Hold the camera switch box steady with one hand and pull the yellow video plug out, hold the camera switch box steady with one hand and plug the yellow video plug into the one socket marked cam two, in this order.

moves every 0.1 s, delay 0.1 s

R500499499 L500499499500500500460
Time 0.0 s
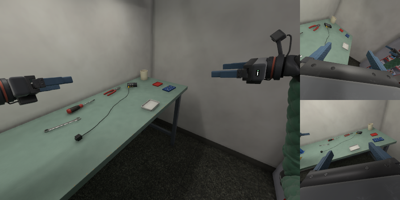C529 R561530361431523569570496572110e648631312 L422539350556517581580461453110e306584231

R498496501499499499500 L501495499499500501460
R494493505498499498500 L502490500496500502460
R488489511496498496500 L504482501493499503460
R483485517494496494500 L507474503490498504460
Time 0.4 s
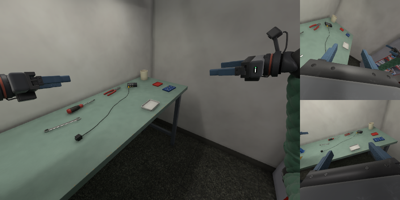C529 R558527364431528566568497573110e652623315 L423535351555523581581461456070e306582238

R480484520493495494500 L512470505488498505460
R480485522494495494500 L518471507488497506473
R479486523494495494500e510453518 L522471509489496506500
R479488524495496495500 L527478512490495506500
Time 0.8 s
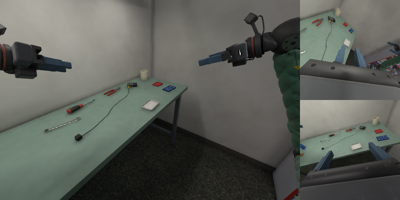C529 R549522374430541558563498578110e658600322 L430523354549541577586461467028e312572264

R479490526495496495500e481478534 L531484514491495506500
R476492530495496495500e467488543 L535491518491494506500
R471494536494495495500e463490544 L538499524491492506500
R470497539495496495500e461490541 L540507528492491506500
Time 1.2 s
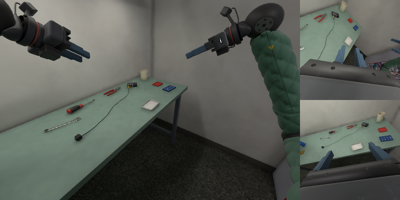C529 R540519386430550551558500581110e651593334 L443519362539554575591464478028e321562284

R470500541496496495500 L539513530494490507500
R469503541496496496500 L535518532496490507500
R469506542497496497500 L531522535497489506500
R471509543497497497500 L526526537498489506500
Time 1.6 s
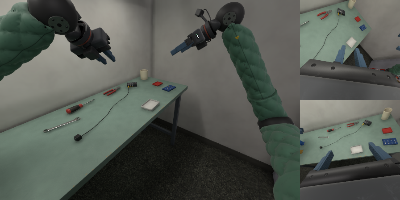C529 R526521406431559541552502585110e632588352 L460527378520564574596473497028e343551311

R471512544498498498500 L523528539499490506500
R473513542499498499500e466507519 L518529540501490506500
R473515542499498499500 L514530541502491506500
R473517543500498499500 L510532543502491505500
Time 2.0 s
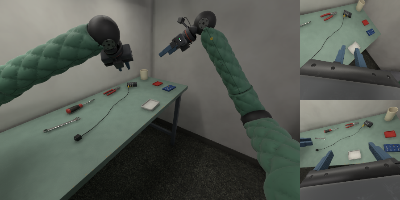C529 R516526423431562537549504587110e622588358 L469539393504566575598482511028e353550320

R475519541 L505532543503492505500
R476521541500499500500 L502532544504493505500
R475522542501499501500 L499532545504493505500
R476524542 L496530545505494505500
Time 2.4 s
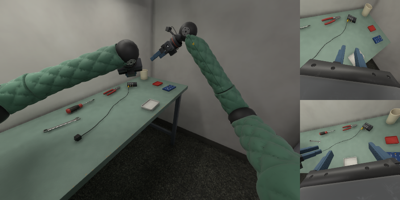C529 R503537444430563534547504588110e607590364 L471555415488562577597490523028e366554329

R477525541501500501500e469511509 L493530545505496504500
R476526541502499501500e467511509 L490530547505497504500
R476527541502499502500e468511508 L486530548505499504500
R478528541502500502500e469510507 L485529547505501504500
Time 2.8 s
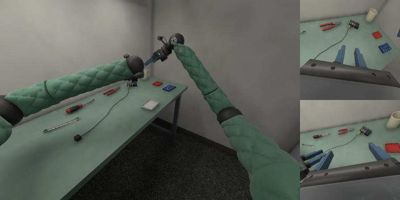C529 R495547460429561534545503589110e599592367 L469566433480557580596494528028e370558331

R479529539502501502500 L483527545505502503500
R478529537502500502500 L481526545504504502500
R479531537502500502500 L479526545504506502500
R479532538503500502500 L477526545503508502500
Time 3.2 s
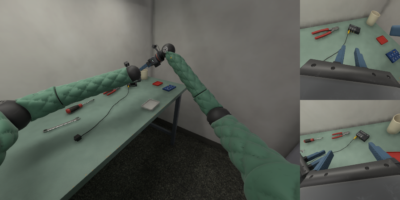C529 R486560477427559535544503590110e587595370 L462578453481551584597497524028e372563332

R479533537 L477525544502511502500
R479534536502501501500 L477523543502513501500
R480534534502501502500 L476522541501514501500
R481535532 L476521538499515501500
